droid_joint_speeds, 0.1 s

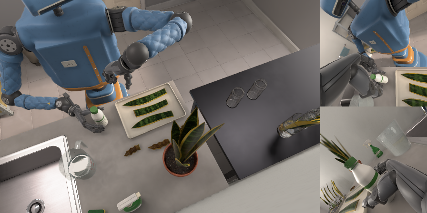R joints 23 34 -62 121 -28 -26 147, 412 39 222, 14 98 -11, 99 -14 -1, 83, tips 17 -3 124, 28 96 125, 6 97 125, -17 97 121. L joints 117 50 -89 101 141 -88 -79, 401 181 459, 16 -10 -98, 68 73 3, 59, tips 17 -9 123, 27 -85 124, 6 -84 124, -13 -40 67. Torso joints 394. Camera 893 224 1134, -45 11 -89, 27 96 -1

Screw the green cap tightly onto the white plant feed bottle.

[-0.04, 0.36, 0.14, 0.26, 0.15, 0.07, 0.04, 0.13, 0.000, 0.000, 0.000, 0.000, 0.000, 0.000, 0.000, 0.000, 0.000, 0.000, 0.000, 0.000, 0.00, 0.00, 0.00, 0.00, 0.00, 0.00, 0.00, 0.38, 0.000, 0.000, 0.000, 0.000, 0.000, 0.000, 0.000, 0.000, 0.000, 0.000, 0.000, 0.000, 0.000]
